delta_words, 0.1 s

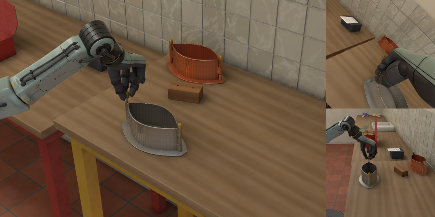R -133 812 1279, 0 100 1, 50 -1 87, 4, tips 19 43 149, 31 64 150, 8 69 150, -13 48 72. Camera 928, -2 56 83, 100 3 0

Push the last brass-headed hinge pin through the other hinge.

R down 13 tipaway 0 close 4t501505498i499497499m500498499r500500500
